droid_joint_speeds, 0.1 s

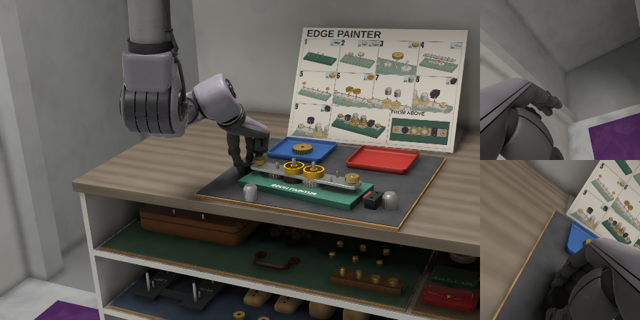R joints -5 -4 82 -28 -46 41, 440 -289 31, 0 0 -100, 88 -48 0, 23, tips 14 29 123, 22 66 125, 5 68 124, -12 43 56, -28 40 50. L joints 22 23 85 23 -70 -2, 592 425 230, 0 0 -100, -100 0 0, 96, tips 15 12 123, 26 -105 124, 5 -106 125, -16 -106 122, -40 -102 103. Torso joints 623. Base. Camera -985 -478 599, 92 13 -36, 11 -99 -7

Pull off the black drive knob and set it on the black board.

[0.00, 0.00, -0.03, -0.02, 0.03, 0.02, 0.92, 0.000, 0.000, 0.000, 0.000, 0.000, 0.000, 0.000, 0.000, 0.000, 0.000, 0.000, 0.000, 0.000, 0.000, 0.000, 0.00, 0.00, 0.00, 0.00, 0.00, 0.00, 0.00, 0.000, 0.000, 0.000, 0.000, 0.000, 0.000, 0.000, 0.000, 0.000, 0.000, 0.000, 0.000, 0.000, 0.000, 0.000, 0.000, 0.000, 0.000, 0.00]
